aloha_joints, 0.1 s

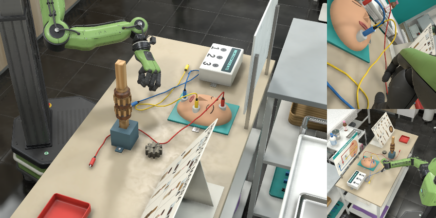R joints -7 52 102 -95 61, 365 -563 68, -29 -34 -89, 49 -86 16, 13, tips 18 27 107, 17 66 108, 7 44 74, -10 40 66. Torso joints 711. Base. Camera 184 -1967 1155, 13 76 -64, 99 -17 0
[-0.116, 0.916, 1.788, -1.657, 1.057, 0.13, 0.018, 0.027, 0.107, 0.017, 0.066, 0.108, 0.007, 0.044, 0.074, -0.010, 0.040, 0.066, 0.711, 0.000, 0.000, 0.000]

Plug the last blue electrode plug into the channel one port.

[-0.066, 0.867, 1.763, -1.768, 0.925, 0.14, 0.017, 0.026, 0.107, 0.017, 0.067, 0.108, 0.007, 0.044, 0.074, -0.010, 0.040, 0.066, 0.711, 0.000, 0.000, 0.000]
